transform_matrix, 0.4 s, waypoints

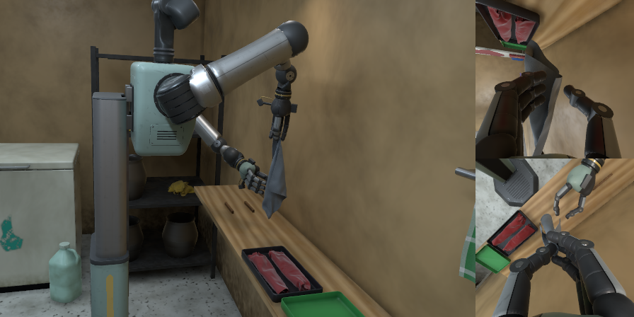R 493 76 434, 0 13 -99, 57 81 11, 0, tips 0 -6 144, 23 -3 144, 0 9 149, -23 0 144. L 496 148 214, 39 -86 -34, 91 42 0, 28, tips 0 24 145, 23 -22 146, 0 -22 147, -23 -23 146. Base. Camera -122 -1311 691, 31 92 -23, 95 -30 6
right matrix: -0.821 0.571 -0.004 0.493 0.565 0.814 0.133 0.076 0.079 0.107 -0.991 0.434; gripper: 0.000; thumb: 0.000 -0.006 0.144; index: 0.023 -0.003 0.144; middle: 0.000 0.009 0.149; ring: -0.023 0.000 0.144
left matrix: -0.145 0.907 0.395 0.496 0.303 0.420 -0.855 0.148 -0.942 -0.004 -0.336 0.214; gripper: 0.028; thumb: 0.000 0.024 0.145; index: 0.023 -0.022 0.146; middle: 0.000 -0.022 0.147; ring: -0.023 -0.023 0.146
base: 0.000 0.000 0.000

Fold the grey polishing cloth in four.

right thumb: 0.000 0.002 0.141; middle: 0.000 -0.002 0.145; ring: -0.023 0.000 0.145
left matrix: -0.143 0.907 0.396 0.502 0.304 0.422 -0.854 0.128 -0.942 -0.002 -0.336 0.214
